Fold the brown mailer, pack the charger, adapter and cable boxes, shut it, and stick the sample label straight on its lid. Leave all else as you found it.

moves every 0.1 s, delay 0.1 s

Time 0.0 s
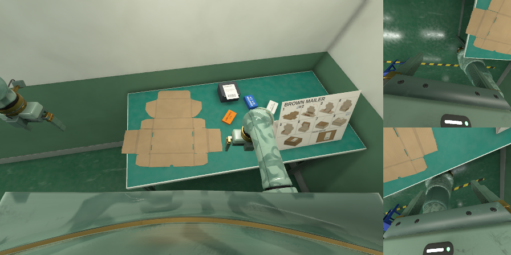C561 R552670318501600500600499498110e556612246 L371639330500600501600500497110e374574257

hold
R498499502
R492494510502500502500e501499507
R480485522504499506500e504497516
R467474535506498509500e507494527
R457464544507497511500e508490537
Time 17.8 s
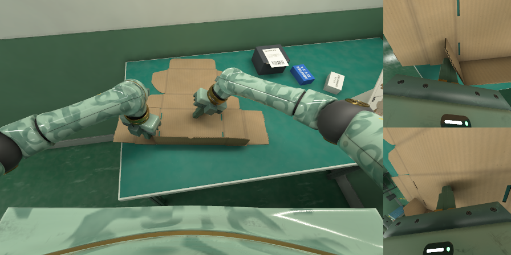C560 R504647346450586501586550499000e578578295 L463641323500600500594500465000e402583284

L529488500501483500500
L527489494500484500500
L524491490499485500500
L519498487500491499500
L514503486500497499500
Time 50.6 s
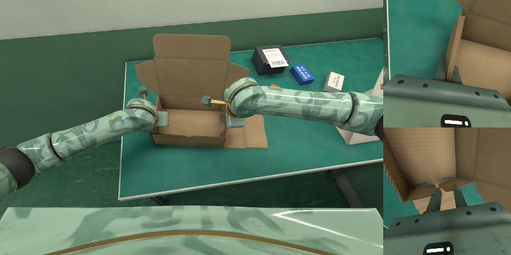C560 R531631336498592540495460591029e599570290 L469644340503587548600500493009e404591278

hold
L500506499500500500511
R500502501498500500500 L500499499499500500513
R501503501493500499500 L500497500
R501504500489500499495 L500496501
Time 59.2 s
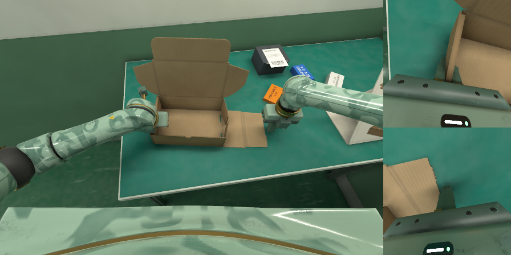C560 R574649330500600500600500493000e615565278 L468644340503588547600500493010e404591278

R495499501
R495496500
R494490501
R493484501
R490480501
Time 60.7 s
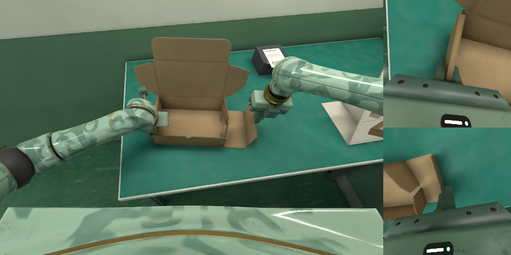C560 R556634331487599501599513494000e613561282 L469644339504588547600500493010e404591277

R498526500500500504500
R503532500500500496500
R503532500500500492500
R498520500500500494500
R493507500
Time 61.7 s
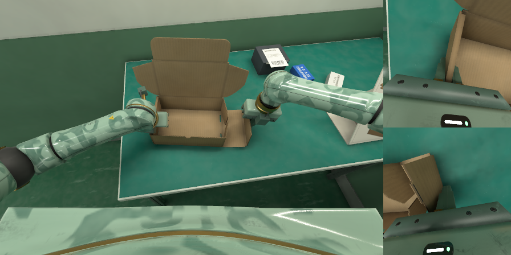C560 R553643331486599501599514494000e609567283 L468644339503588547600501493010e404591278

R483483500500500513524
R483489500500499518500
R483494499500499523530
R485495499500500527500
R482496499500500526510
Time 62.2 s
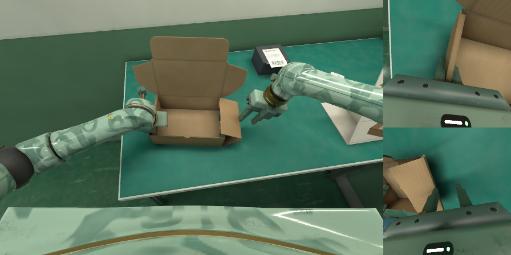C560 R548634332463593502593537495056e615565278 L468645340503588547600501493010e404590278

R472494500501500518500
R461491501501500509496
R459491502500500501500e484501518
R467494502499500495493
R476497501499500489500
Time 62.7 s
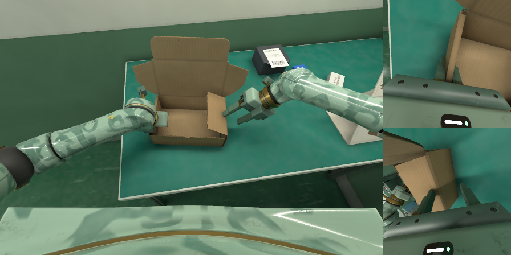C560 R533630332440580504579561495062e612570277 L468644340503588547600500493010e404590278

R483501500499499484494
R492506500499499477500
R499509501499500472500
R502507502500500480500
R503503502500500492500
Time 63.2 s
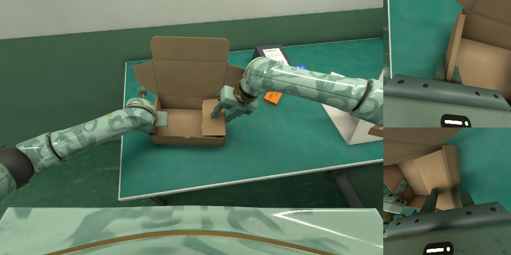C560 R525631333468595501595532494048e601565291 L468645340503588547600501493010e404590278

hold
hold
hold
R497504500507501486503 L502506500
R495507500514502474500 L500506500
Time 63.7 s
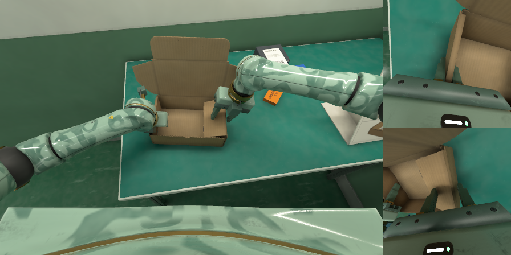C560 R526632333475597501597525494048e599564293 L468645340503588547600500493010e404590278

R496509503519503479500
R502510504521502491493
R507511503520500497500
R507511503517499499485
R504515504514500499500
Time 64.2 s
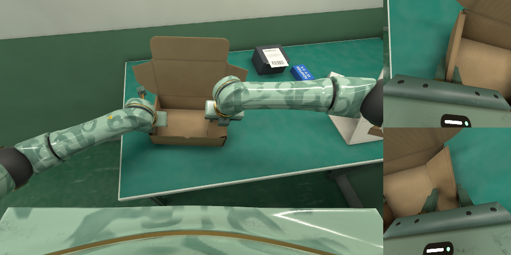C560 R525636334502595532600501493045e591565297 L467645340503588547600500493010e403590277

R502519504511500499490
R503516503
R503513501501500500489
R504511500498500501500
R503511499496500501493
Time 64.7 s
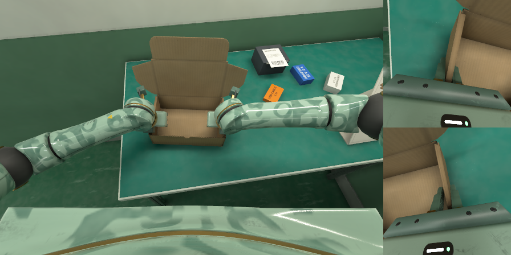C560 R528642335503588547600500493015e592570294 L467645340503588547600500493010e403590278

R503510498496500500486
hold
hold
hold
hold
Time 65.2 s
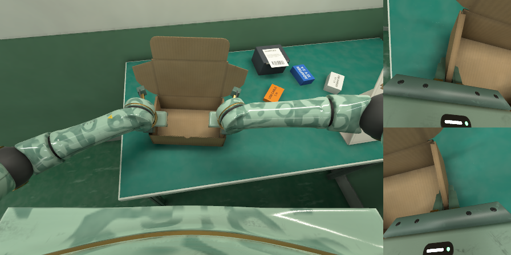C560 R529643335503589545600500493008e593570293 L468645340503588547600500493010e404590278

hold
R500512499
R501516499
R501520499
R501523499
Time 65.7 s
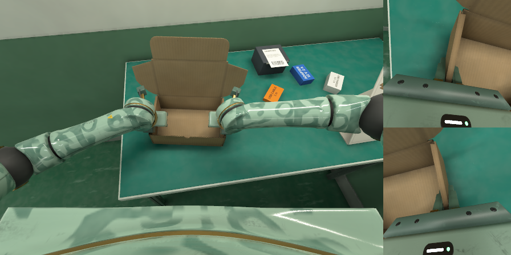C560 R529643336503589545600500494008e593570294 L468645340503588547600500493010e404590278

R501522500500500500500
R500501502 L500501502500500500500
hold
L500501502500500500500
R500501499
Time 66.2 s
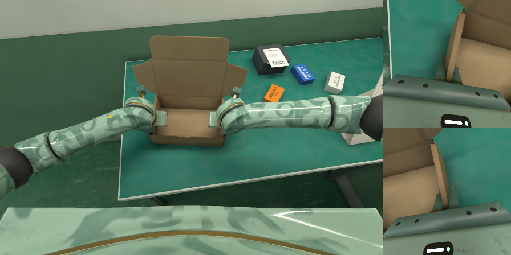C561 R528642335503589546600500494008e593570292 L467644339503589546600500493010e403590277

hold
R500501499499500500510
R500501499499500500506 L501503500
L502506499502500500500
R501503499499501500500
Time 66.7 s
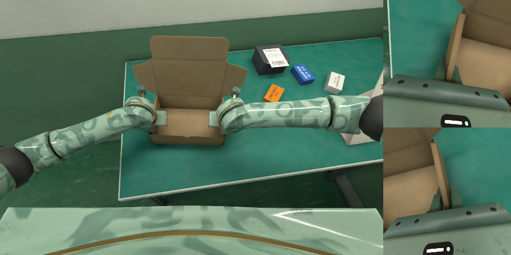C561 R528643335503589545600500494019e593570293 L468645340503589546600500493010e404590278

R501506497498501500500 L502507498
R501506497 L502507498501501499500
R501503498498500500500
hold
R501501500500500500494
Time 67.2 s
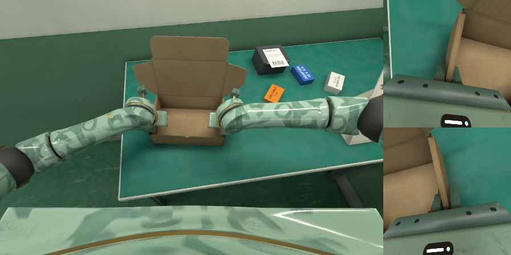C561 R528644334503590543600500493015e593571292 L468645340503589546600500493010e404590278

hold
hold
hold
hold
hold
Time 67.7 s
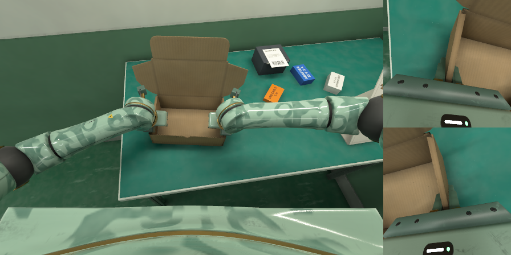C561 R529644334503591542600500493009e593571293 L468645340503589546600500493010e404590278

hold
hold
R501504500
R500508500500500500500
R501511500
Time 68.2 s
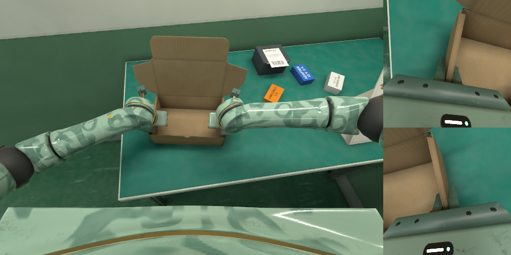C560 R529644334503590543600500493009e593571293 L468645340503589546600500493010e404590278

R500513501501500500500
R501512502504500500500
R500509504506500500500
R501507505508500500500
R500506505509500500500
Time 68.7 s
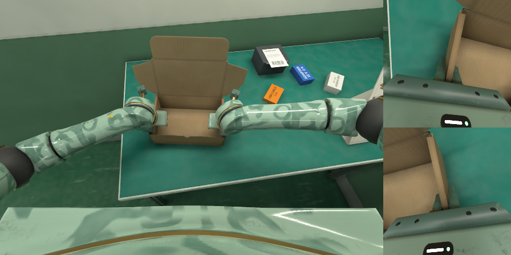C560 R529645335503589545600500493010e592572292 L468645340503589546600500493010e404590278

R500506505508500500500
hold
R500507503
hold
R500507503505500500515 L502506498501500499515
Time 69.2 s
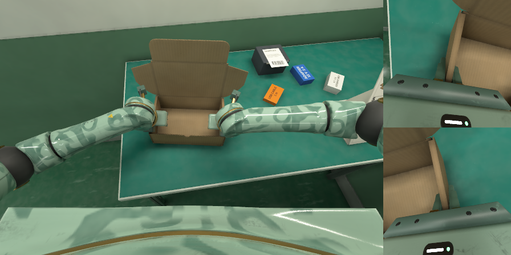C560 R529645336503587549600500493010e593573292 L468645340503589546600500493010e404590278

R501506503e499502499 L502505499
R501504502504500500517 L502502498501500499523
R502502501 L502498498502500500500
R502496498503500499505 L501492496502500500505
R501482492 L500479491
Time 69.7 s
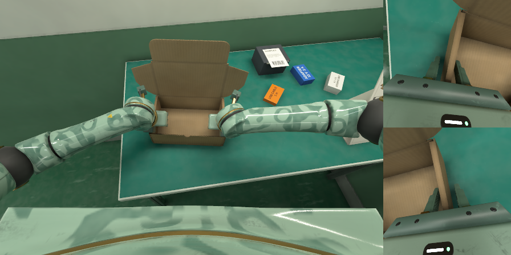C561 R529644335503587550600501493035e593572292 L468644339504589546600500492035e404590277

R499466486 L499465487501501500500
R500456483 L499458484499508500500
R504456484e512481503 L498456484498516501500
R514468493 L492457489496525501500
R526483504 L485459494495530502500
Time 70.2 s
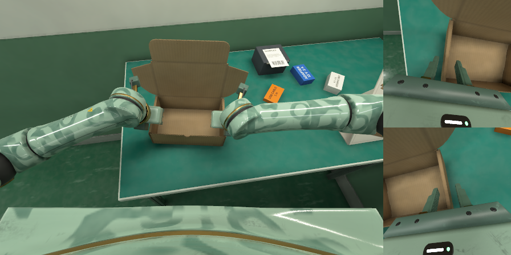C561 R529628329503586552600500493040e598567292 L467627332509589545598500481040e397585277

R538497514500502500500 L478461500494533503500
R545505520498503500511 L473462504494533503500
R549509523496508500500 L470462506495528502500
R548509525493513501518e516488490 L471465505497522502500
R545509527492515502500e509488496 L481478503498513501500
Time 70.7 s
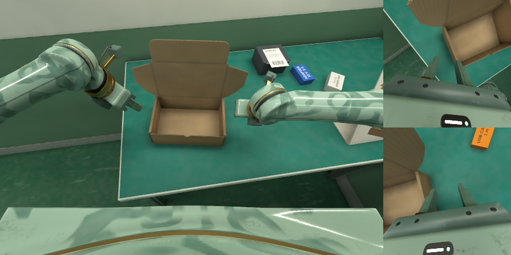C561 R549626335506587549599500487051e611560284 L456606332525593527574500433040e382567278

R542508531492515502509 L494491502
R540508535492515502500 L500499501
R538507538493515502510
R537507539493515503500
R536507540493515503505
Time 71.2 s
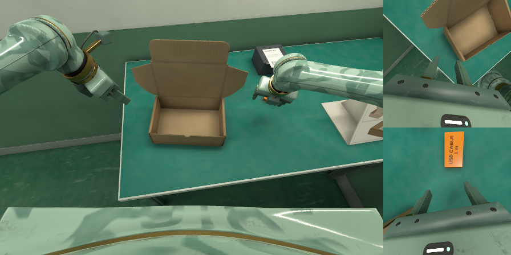C561 R572631352514594533592500461080e612556285 L451601333527594523566499425040e379563278

R536507540494513503500
R533507538496510502500
R521504523499505501500
R507501508500502500500
hold
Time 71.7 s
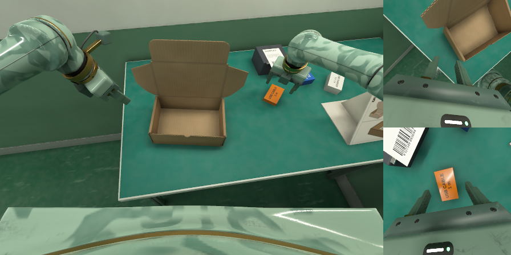C561 R589634371514597520582500443085e601559293 L451601333527594523566499425040e380563277

L500499499
hold
hold
hold
L499500499
hold
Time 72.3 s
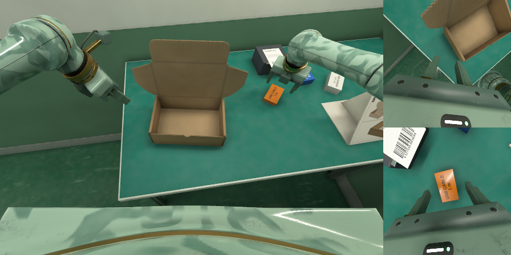C561 R589634371514597520582500442085e600559294 L451601333527594523566499425040e379563278

L500500499
hold
hold
R499510499
R498521500500499500500
R498526500
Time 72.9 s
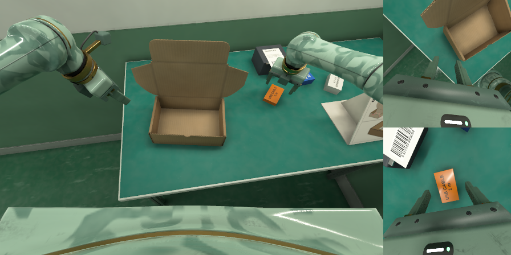C561 R589638371514597520582500443085e600559294 L451601333527594523566499425040e379563277

R498524500
R499518500
R499511500
R500505500501500500500
hold
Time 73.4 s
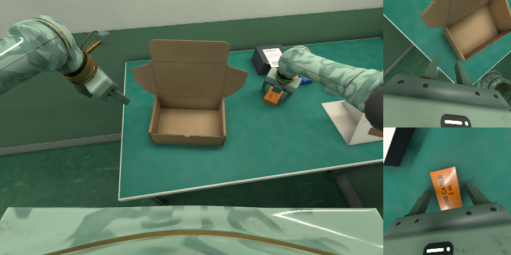C561 R588647371514597520582500443085e594565295 L451601333527594523566499425040e379563277

hold
R500499499500500500460
R500499499500500500460
R500500500500500500460
R500500500500500500490
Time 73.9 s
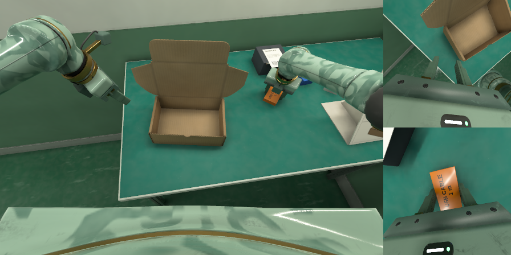C561 R588648371514597521582500443053e594566294 L451601333527594523566499425040e379563277

R500500500500500500490
R500500499500500500490
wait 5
R497481494
R492464486500499500500e530478492
R485462473500497500500e535476487
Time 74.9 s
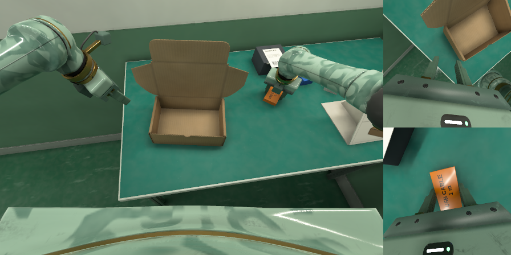C561 R588645370514597521582500443053e596564294 L451601333527594522566499425040e379562277

R478472461499495500500e532482484
R475477456499494501500
R474479454499493501500
R474479454499493500500
R472479454498493500500
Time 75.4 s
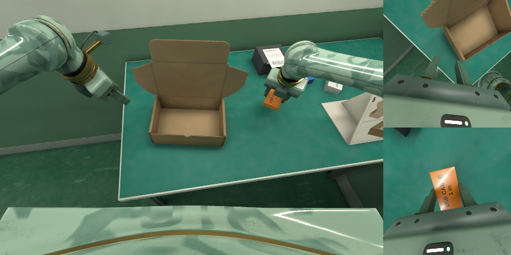C561 R577629352512597523587501451053e613555285 L451601333527594522566499425040e379562277

R468482460498492500500
R463485469499492500500
R455491482499492500500
R448497493499492500500
R444499499500492500500
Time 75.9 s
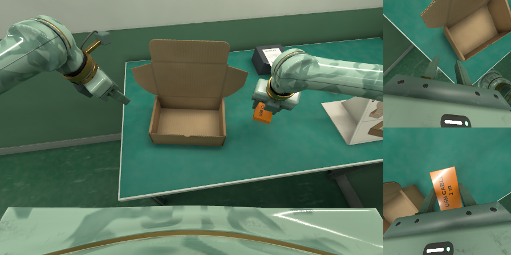C561 R558621335509597524593500464053e613552285 L451601333527594523566499425040e379563278

R443499500501493501500
R444499500500493501500e458501526
R444499500500492500500e456501523
R444499500500492500500
R444499500501492501500
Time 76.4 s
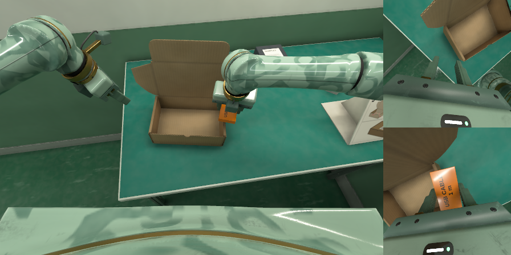C561 R528621335506597524597499477053e592554300 L451601333527594523566499425040e379563277

R445500500501492501500
R448503500501492501500
R460516500500493500500
R475530500500494500500
R489543500501496501500
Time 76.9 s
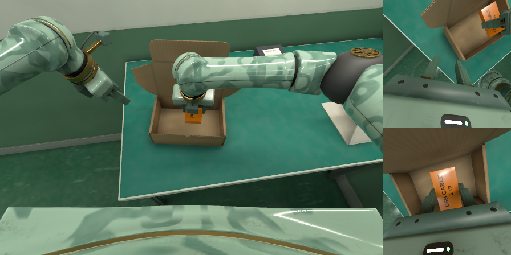C561 R501624336503597524600499491053e569558305 L451601333527594523566499425040e380563277

R497549500
R501541499
R502527499
R502515500
R501508500
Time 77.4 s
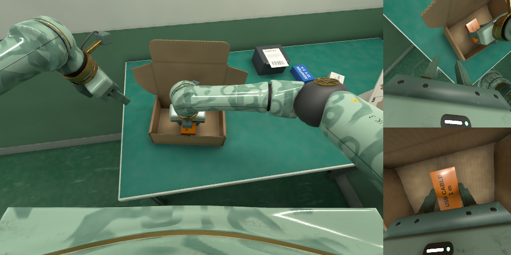C561 R498645336502597525600500494053e563571301 L451601333527594523566499425040e380563277

R501504499
hold
hold
R500501500500500500510
R500501500500500500509
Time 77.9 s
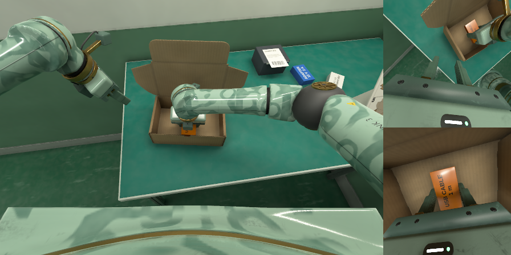C561 R498647336501597525600500494058e563572300 L451601333527594523566499425040e379563277

hold
hold
R501494499
R501485499
R500472499 L494499498
R500460498498501500500 L484499495500500501500
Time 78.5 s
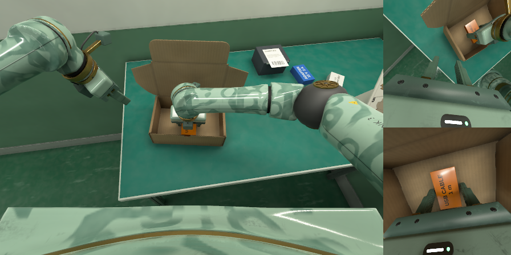C561 R498644336501597525600500494062e564571301 L451601333527594523566499425040e379563277

R503454496497501499505e508472512 L475499492
R508456494495502500500 L473499492
R517463491494503500504 L473500492
R529472489493503500500 L474500492
R538479485493503500505 L474500492
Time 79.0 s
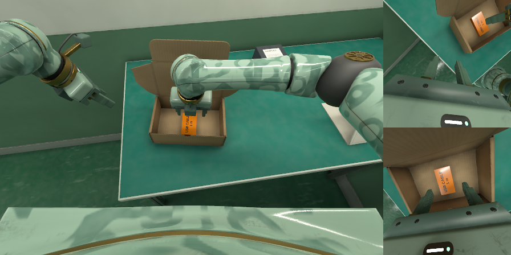C561 R502623333501598520600501492071e571558305 L439601330526594523566500425040e372558269

R543483483492503500500 L474499492
R545485482492503500504 L479499494
R546487482493502500500 L489500497
R547487483493503500504
R547487482493503500500
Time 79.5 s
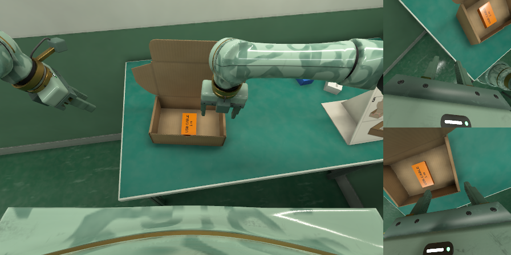C561 R523613324500600508599501487080e592550301 L428601327526594523566500425040e367553260

R546486482494502500500
R546486482495502500500
R536489486
R518495492
R505499497
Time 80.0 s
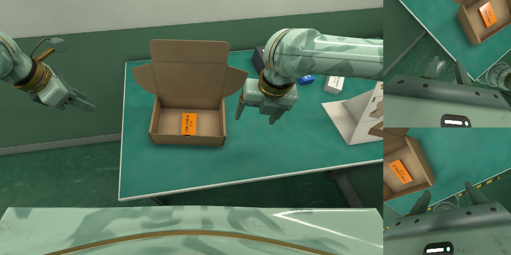C561 R546607316499600500599501483084e612544288 L428601327526594523566500425040e366553260

hold
R501500500499500500500
L501499499
hold
Re499495501
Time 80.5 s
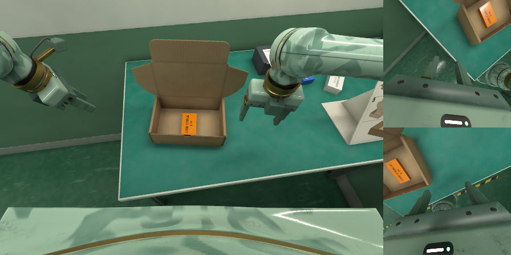C561 R547607315500600499599500484084e613544287 L428601327526594523566500425040e367553260

Re498481504
R500499500e496469506
Re494465506
Re491462506
R501499500e490462505
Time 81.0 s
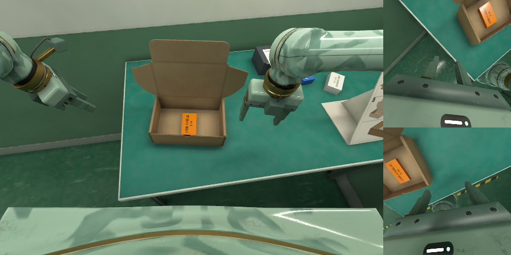C561 R547607315500600499599500484084e612533289 L428601327526594523566500425040e367553260

Re486462505
Re483462504
Re479461504
R501500499e476463503
Re472462502
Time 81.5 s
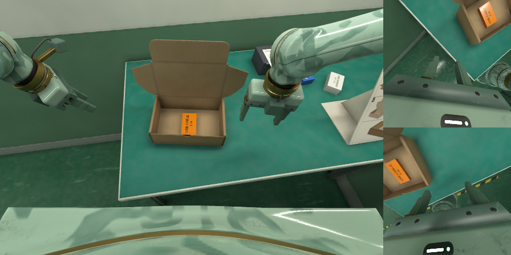C561 R547607315499600499599500484084e604513292 L428601327526594522566500425040e367553260

R501499500501501500500e472467501
Re482481500
R500499500
hold
hold
